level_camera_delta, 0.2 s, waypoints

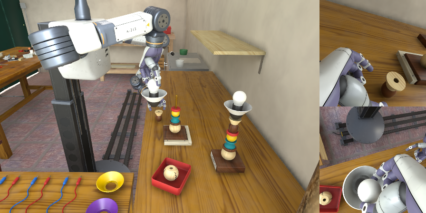R -19 265 711, 31 87 -39, -54 50 68, 25, tips 15 19 124, 15 72 125, 7 45 63, -10 43 56, -22 42 51. L -8 537 1053, 14 57 -81, -99 0 -17, 43, tips 14 -7 125, 15 -86 125, 6 -43 74, -10 -40 66, -21 -39 60. Base. Camera 588, 0 45 89, 100 -1 0

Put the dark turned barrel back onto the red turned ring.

R500500500500500500486t501515497i502485497m500500500r500500500l501498501 L506524467500500500491t500494500i500506500m500500499r500500500l501500499 B500501500
